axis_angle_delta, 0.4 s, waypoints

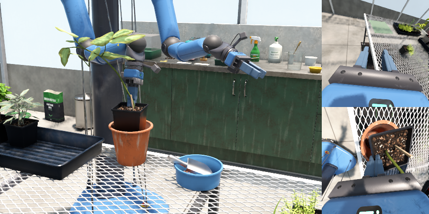R 554 -77 204, 22 -16 -96, 78 -56 27, 4. L 727 345 321, 83 39 -39, 47 -88 11, 40. Camera 1764 -465 553, -89 37 -27, 38 92 1

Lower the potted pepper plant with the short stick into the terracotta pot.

right position: -0.1 0.1 -2.2; rotation: -0.64 -0.77 -0.03 0.5; gripper: 0.0
left position: -0.1 0.0 0.0
